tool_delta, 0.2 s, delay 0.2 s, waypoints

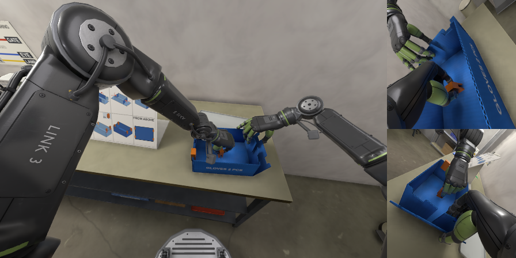R 240 444 361, -20 98 3, -98 -21 8, 42, tips 15 -1 124, 21 55 126, 4 56 126, -12 59 122, -28 105 102. L 116 488 338, -3 98 20, -99 0 -15, 4, tips 15 -34 124, 16 -59 125, 7 -46 63, -10 -43 56, -22 -42 51. Base. Head 0 46. Camera 521, 0 72 70, 100 0 0

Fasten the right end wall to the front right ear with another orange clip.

R500502501502500500482t501518501i499491497m500495498r500489500l500499500 L502502505499501500496t506468485i507532484m500501501r500500500l501501501 B500500500
